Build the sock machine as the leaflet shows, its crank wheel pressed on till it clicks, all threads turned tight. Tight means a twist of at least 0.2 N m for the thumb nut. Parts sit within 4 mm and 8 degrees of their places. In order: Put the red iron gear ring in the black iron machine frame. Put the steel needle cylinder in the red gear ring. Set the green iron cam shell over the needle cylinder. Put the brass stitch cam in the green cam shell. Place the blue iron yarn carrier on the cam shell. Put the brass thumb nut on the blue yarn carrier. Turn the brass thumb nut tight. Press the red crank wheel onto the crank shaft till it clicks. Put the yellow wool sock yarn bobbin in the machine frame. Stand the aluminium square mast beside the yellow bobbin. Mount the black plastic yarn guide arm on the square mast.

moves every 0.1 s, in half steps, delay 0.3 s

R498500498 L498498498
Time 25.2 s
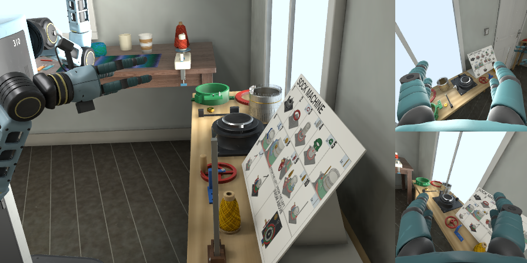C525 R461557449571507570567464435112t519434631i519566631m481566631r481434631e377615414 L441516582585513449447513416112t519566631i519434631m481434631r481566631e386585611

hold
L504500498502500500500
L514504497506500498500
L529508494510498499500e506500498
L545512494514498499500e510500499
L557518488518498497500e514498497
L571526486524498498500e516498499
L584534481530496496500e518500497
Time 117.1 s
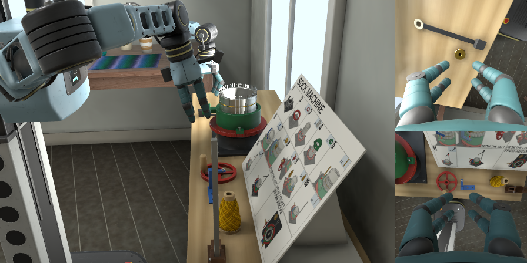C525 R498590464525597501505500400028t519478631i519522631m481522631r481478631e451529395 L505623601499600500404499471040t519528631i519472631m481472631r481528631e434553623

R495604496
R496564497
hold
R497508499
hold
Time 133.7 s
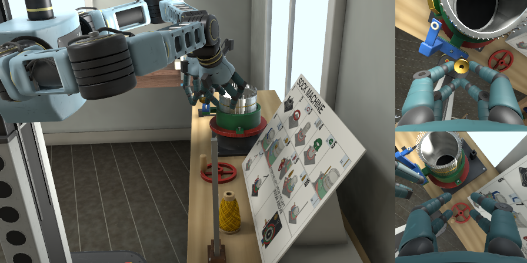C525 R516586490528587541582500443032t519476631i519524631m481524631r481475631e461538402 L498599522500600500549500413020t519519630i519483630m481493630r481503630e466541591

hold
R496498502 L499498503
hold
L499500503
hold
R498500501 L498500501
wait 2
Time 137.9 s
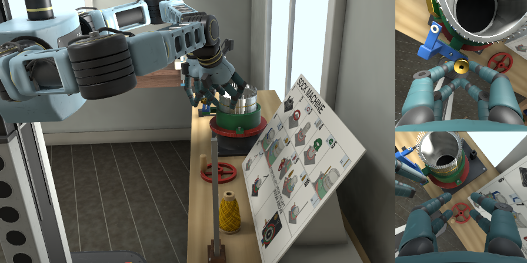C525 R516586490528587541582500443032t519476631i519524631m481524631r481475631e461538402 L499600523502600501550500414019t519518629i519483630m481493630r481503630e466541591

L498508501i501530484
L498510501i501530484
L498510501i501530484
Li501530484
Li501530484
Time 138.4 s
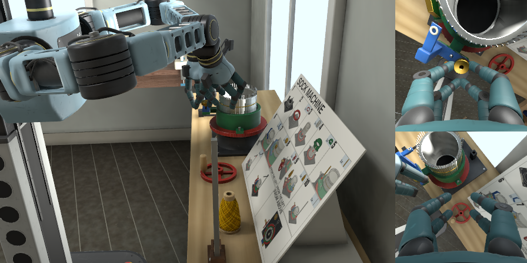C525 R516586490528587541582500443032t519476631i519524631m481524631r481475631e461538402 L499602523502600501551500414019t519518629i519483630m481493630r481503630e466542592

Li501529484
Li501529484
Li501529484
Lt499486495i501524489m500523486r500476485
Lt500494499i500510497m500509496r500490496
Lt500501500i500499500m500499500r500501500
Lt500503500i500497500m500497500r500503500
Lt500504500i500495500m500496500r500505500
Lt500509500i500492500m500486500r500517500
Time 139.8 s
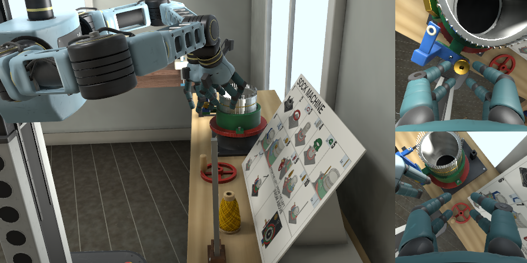C525 R516586490528587541582500443032t519476631i519524631m481524631r481475631e461538402 L499603523502600501551500414038t519528631i519474630m481478631r481521631e466542592

Li500500501
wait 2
L496470500499502498500
L497438504496506497500t500503500i500498500m500497500r500503500
L501406515493522490500
L507392530488540486500
L511384544485558479500
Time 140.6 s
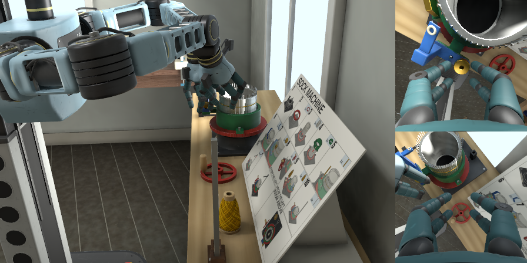C525 R516586490528587541582500443032t519476631i519524631m481524631r481475631e461538402 L499601523503600501550499414033t519525631i519475631m481476631r481524631e466541592

R492496502 L516384553482568473500
R465482511498498501500 L518398556482574469500
R436470524496496502500 L518416556484574465500
R422486558495494503500 L518442556487574462500
R429516593493492504500 L518466556490572458500e434522563
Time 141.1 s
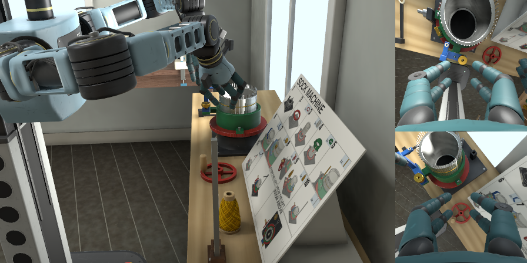C525 R516586490528587541582500443032t519476631i519524631m481524631r481475631e461538402 L502579530514598488518486403038t519527631i519473631m481473631r481527631e457537604

R450550620492490506500 L520490557492570454500
R468566629492490506500 L521508559493568452500
R478564615494492505500 L520522557492568450500
R481554591495494503500 L519534555492568450500
R487532554498496501500 L516564548494562454500
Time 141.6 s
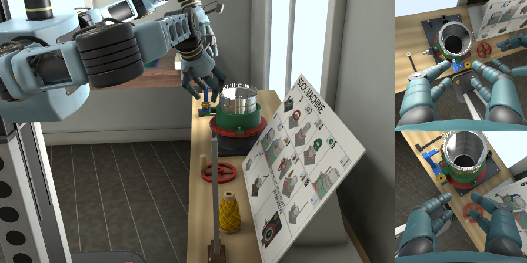C525 R503588506524589538585500447032t519476631i519524631m481524631r481475631e468536415 L506569541530590468462481410038t519527631i519473631m481473631r481527631e443542617

R492516524 L515598542495554460500
L509632527497536472500
L506646515498520483500
L500636504
L497610499
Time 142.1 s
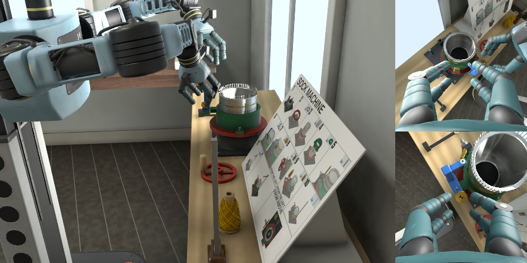C525 R500597521521591536587500450032t519476631i519524631m481524631r481475631e472538427 L510581552539576448423496437038t519527631i519473631m481473631r481527631e428551625

L495568498
L496532497
hold
hold
hold
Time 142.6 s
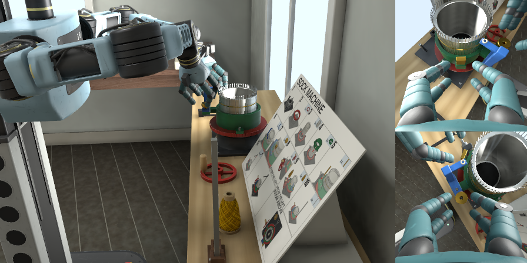C525 R500597521521591536587500450032t519476631i519524631m481524631r481475631e472538426 L511605553540574445419500441038t519527631i519473631m481473631r481527631e426555625

hold
hold
R498498496 L498498496
hold
hold
L498498496
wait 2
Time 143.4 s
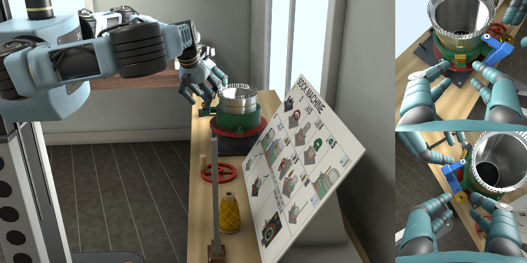C525 R500597521521591536587500450032t519476631i519524631m481524631r481475631e472538426 L511605553540574446419500441038t519527631i519473631m481473631r481527631e427555625

hold
R500514496500490500500 L501516493
R501528493502482499500e501516493 L505532488
R503542492502474499500 L508544485e523504493
R503542492502470499500i500499500m500499500r500501500 L510542484e526508489
R505530493500462500500t500504499i500493498m500493498r500506498 L507536487e522506491
R506516495500456500500t500499500i500499500m500499500r500501500 L504530491
R507506496502454499500t500504499i500492498m500492498r500507498 L501518493
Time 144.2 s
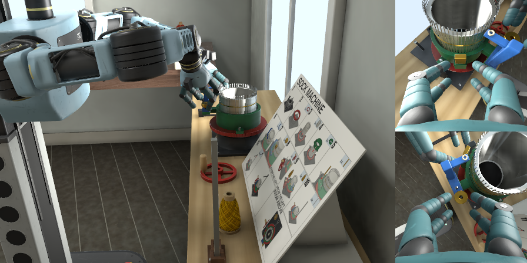C525 R501601520517591539591500459032t519476631i519524631m481524631r481475631e472542425 L512611551539574445419500441038t519527631i519473631m481473631r481527631e430556624

R505500497502460499500t500503501i500498501m500498501r500503501 Lt500494500i500506500m500506500r500494500
R503500496500474500500 Lt500488500i500513500m500512500r500488500
R499498498499496498500t500499501i500501501m500501501r500498501 L499498498t500488500r500488500
R489500501499546498500t500512495i500479491m500481492r500518493 Lt500496498i500508497m500507498r500493498
R479500504500598500500t500524489i500463479m500465480r500534481 Lt500484492i500528486m500524488r500476488
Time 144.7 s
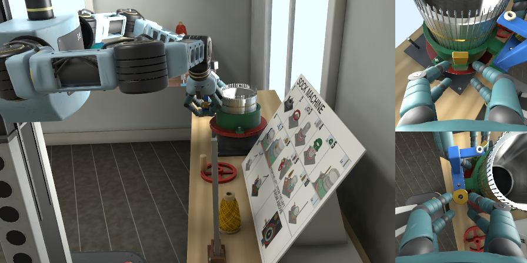C525 R502605520505590543599500487024t519479631i519520631m481519630r481481630e473546425 L513615550539574446419500441033t519525631i519476631m481476631r481525631e431557623

R473498509500634500500t500524489i500464479m500467480r500533481 Lt500470482i500546467m500540470r500460470
R472496516503650501500t500521491i500469483m500482490r500518490 Lt500464475i500551454m500542460r500458460
R478496523502654499500t500516494i500475489m500489495r500512495 Lt500463474i500551452m500536465r500464465
R483496524502648499500t500511496i500482493m500493497r500507497 Lt500461473i500553449m500537463r500462463
R489496517502604499500t500504499i500494498m500497499r500503499
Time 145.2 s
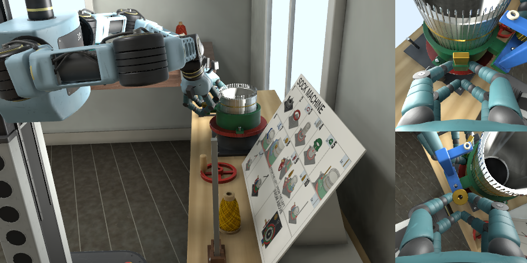C525 R500605520525591534581500441019t519481630i519516630m481505625r481494626e473539430 L513616550539574446419500441020t519518630i519482631m481495625r481505625e432557623

R495496507502548499500t500499500i500501500m500500499r500499499
R500498491502468499500t500497500i500503499m500502499r500497499e499496471
R505498479500406500500t500497500m500503499
R510498472500366500500
R516498474500350500500i500501500r500499500
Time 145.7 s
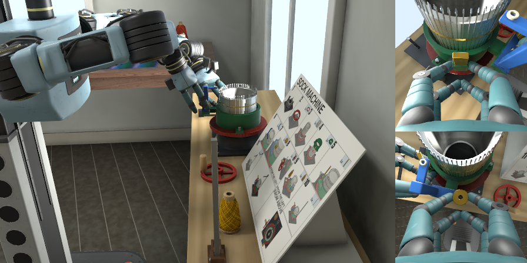C525 R498605524541591508518500402023t518480630i519519631m481506626r481492627e473536444 L513616550540574446419500441019t519517629i519482631m481496625r481504625e432557623

R522498477502346499500
R524500485504354498500t500503501i500499501m500510505r500491505
R518500491504396500500
R507500496504452498500t500501500i500497500m500505504r500496503
R493498499502530499500t500511495i500482493m500485494r500515494
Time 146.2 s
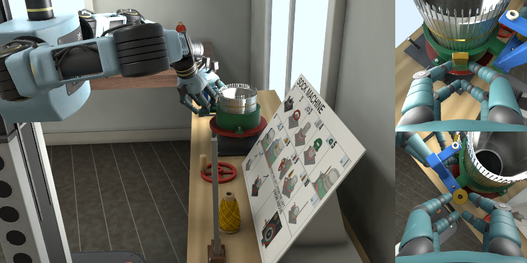C525 R500605520518591537590500457027t518477630i519520630m481509626r481490626e473543426 L513616550540574446419500441019t519517629i519482631m481495625r481504625e432557623

R479498504500594500500t500520491i500470485m500471485r500529485
R471498510500634500500t500514494i500479490m500480490r500520490
R472496516500650500500t500514495i500480491m500489495r500511495
R478496523502654499500t500513496i500481492m500490496r500510496
R483496524502648499500t500510498i500486495m500493497r500507497e502472618
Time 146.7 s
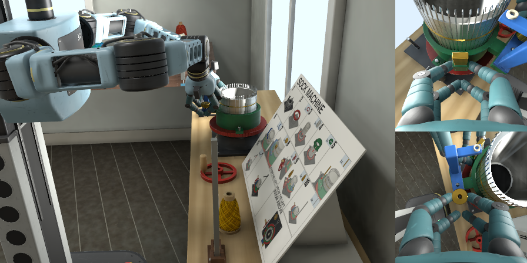C525 R501605520517591538591500459019t518480630i519516630m481505626r481495626e473541427 L513616550540574446419500441019t519517629i519482631m481495625r481504625e432557623

R490496516501604497500t500503500i500495499m500497499r500503499
R495496507501548497500t500499500i500501500m500501500r500499500
R500498491502470499500t500497499i500503499m500503499r500497499
R507498478500406500500i500502499m500502499r500498499
R510500472500366500500
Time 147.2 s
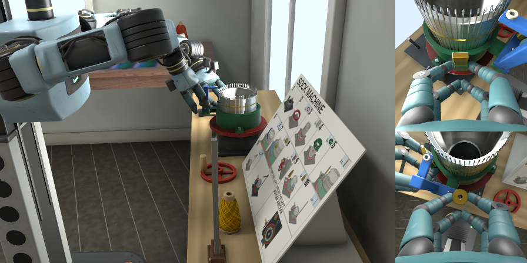C525 R498605524541591508519500402021t518480630i519517630m481506627r481494627e473535445 L513616550540574446419500441019t519517629i519481631m481495625r481504625e432557623

R516500474500350500500 Lt499462474i500553448r500463462
R521498480502346499500
R524498485502354499500t501502502i500499502m500510505r500490505
R519498493504396498500
R507498496504452498500i500499501m500509504r500491504
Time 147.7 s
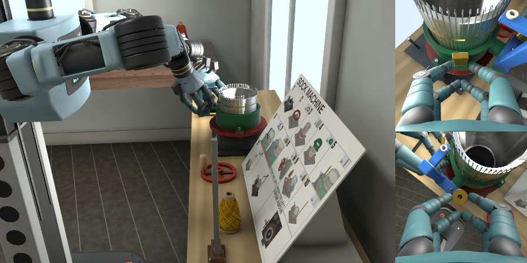C525 R499605520526591532579500438026t518477629i519520630m481508626r481492626e473540427 L513616550540574446419500441019t518517629i519481631m481495625r481504625e432557623

R491498500502530499500t500511496i500482493m500484494r500516494
R479498504500594500500t500523489i500466481m500465480r500535480
R473498509500634500500t500519491i500473485m500471484r500529484e500436543
R474498516502650499500t500517493i500476488m500483491r500517491e503440580
R479496520502654499500t500513496i500481492m500488495r500512495e503454606
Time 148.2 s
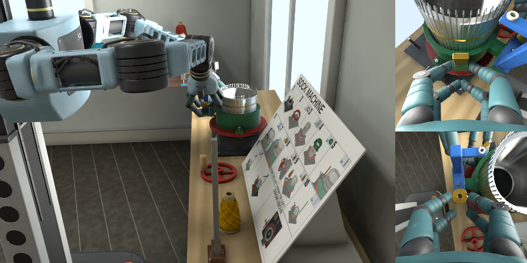C525 R502605520510591541597500477020t519479631i519516630m481510628r481491628e473542425 L513616550540574446420500441019t518517629i519482631m481495625r481504625e432557623

R485496523502648499500t500509498i500487495m500493497r500507497e501474621
R491496518502604499500t500503500i500496499m500497499r500503499
R495496507502548499500t500499500i500501500m500501499r500499499
R500498491502470499500t500497499i500503499m500503499r500497499
R504498478500408500500t500497499i500503499
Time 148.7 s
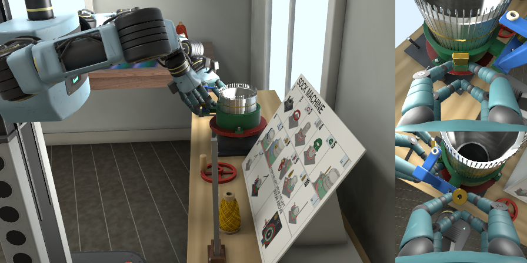C525 R498605523540591512530500405020t519480630i519516630m481506628r481494628e473533444 L513616550540574446420500440019t518517629i519481631m481495625r481504625e432557623

R510500472500366500500
R516498474500350500500i500501500m500501500r500499500
R523498479502346499500
R524498485504354498500t500497501i500499501m500510504r500490504
R518498491504396500500t500507499i500488497m500495499r500505499
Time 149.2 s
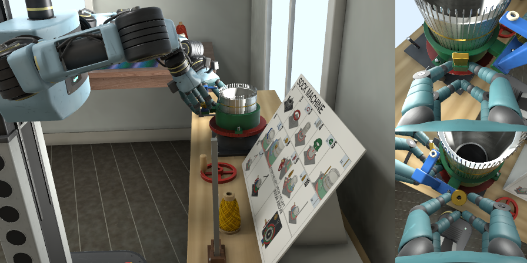C525 R499605521532591526563500422027t519476630i519520630m481509627r481491627e473536431 L513616550540574446420500441019t518517629i519481631m481495625r481504625e432557623

R507498496504452498500t500523492i500467483m500474485r500526485
R491498500502530499500t500536480i500454463m500457463r500543463
R480498506500592500500t500530485i500461471m500466473r500534473
R472496512500634500500t500525489i500467479m500471480r500529480 Lt501462475i499553447
R474496520502650499500t500519493i500476487m500477486r500523486e502438582
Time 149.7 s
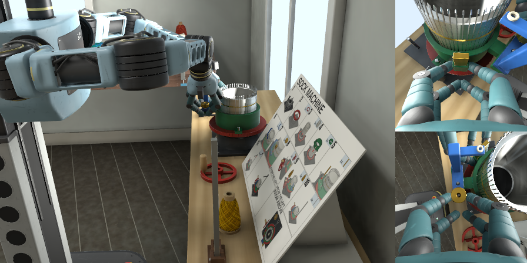C525 R502605519505591542599500487018t519479629i519514629m481505626r481495626e473544425 L513616550540574446419500441019t518517629i519481631m481495625r481504625e431557623

R480496526502656499500t501517494i500479489m500480488r500520488e502450614
R490498528501650497500t501515495i500482491m500483490r500517490
R498498521501608497500t501512497i500485494m500486493r500514493 L495496496500502500500
R505500513501560497500t501511497i500487494m500488494r500512494 L495498496t500464476i499554446
Rt501509498i500488495m500490495r500510495
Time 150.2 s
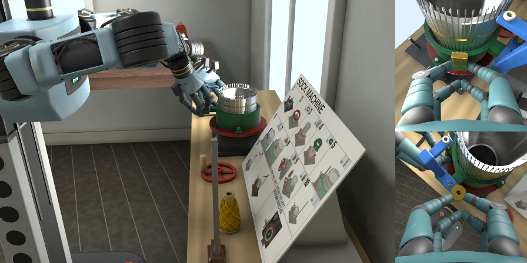C525 R497605522536591521549501413015t518480629i519511628m481505627r481495627e473533440 L514615550540574446420500440019t518515629i519480631m481495625r481504625e432557623

Rt501506499i500490497m500492497r500508497
Rt501505500i500492498m500495498r500505498
Rt501503499i499494498m500496498r500504498
Rt500502500i500496499m500498499r500502499
Rt500500499i500499500m500499500r500501500
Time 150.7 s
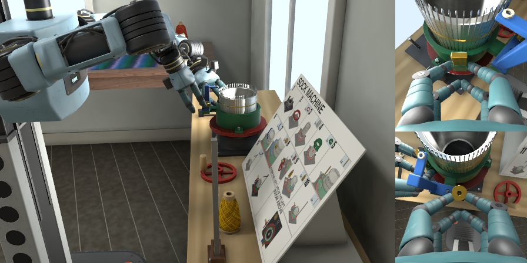C525 R496604524541591507515500401016t518481629i519514629m481506628r481494628e472532447 L513615550540574446420500440019t518516629i519480631m481495625r481504625e432557623

Rt500499500i500501500m500502500r500498500
Rt500497500i500502500m500504500r500496500
R501498497i500501499
hold
Ri500500499
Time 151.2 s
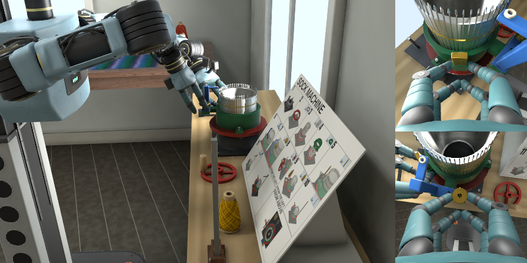C525 R498605524541591507515500401023t518478630i519518630m481508628r481492629e472532447 L513616550540574446420500441019t518516629i519481631m481495625r481504625e432557623

hold
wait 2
R499498494499482498500
R501500488499450498500
R504500482500420500500
R507500478500402500500
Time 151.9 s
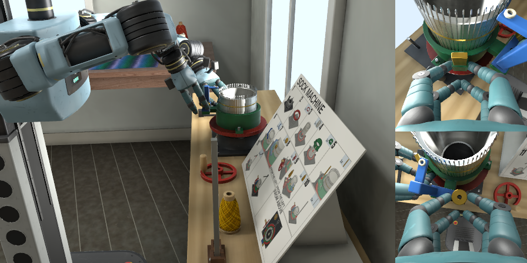C525 R498605524542591507516500401026t518476630i519519629m481511628r481490628e472532446 L513616550540574446419500441019t518516629i519481631m481495625r481504625e432557623

R510498479502398499500
R511498483502396499500i500501500m500502500r500498500
R511498487502414499500
R507498492502444499500
hold
